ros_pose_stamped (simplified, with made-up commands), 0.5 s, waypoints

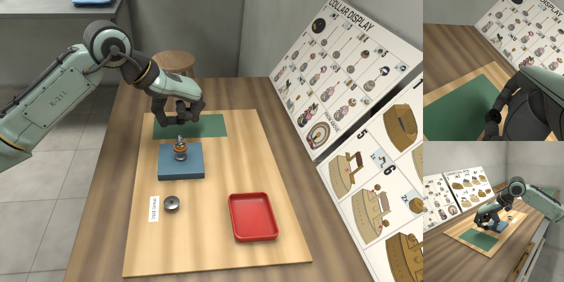R 795 219 51, 5 1 -100, 99 10 5, 9, tips 23 36 128, 24 73 131, 8 54 76, -14 52 68. Camera 685 -341 480, 24 72 -65, 96 -30 3
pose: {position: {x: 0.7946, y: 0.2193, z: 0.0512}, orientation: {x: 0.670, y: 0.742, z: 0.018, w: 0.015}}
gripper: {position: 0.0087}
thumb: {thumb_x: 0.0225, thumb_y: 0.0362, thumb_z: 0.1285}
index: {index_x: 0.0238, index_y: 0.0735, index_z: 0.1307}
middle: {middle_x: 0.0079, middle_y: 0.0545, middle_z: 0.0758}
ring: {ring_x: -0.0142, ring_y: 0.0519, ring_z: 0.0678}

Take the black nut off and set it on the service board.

pose: {position: {x: 0.7941, y: 0.2230, z: 0.0124}, orientation: {x: 0.772, y: 0.635, z: 0.017, w: 0.022}}
gripper: {position: 0.0000}
thumb: {thumb_x: 0.0234, thumb_y: 0.0445, thumb_z: 0.1249}
index: {index_x: 0.0256, index_y: 0.0626, index_z: 0.1256}
middle: {middle_x: 0.0080, middle_y: 0.0546, middle_z: 0.0758}
ring: {ring_x: -0.0142, ring_y: 0.0520, ring_z: 0.0678}
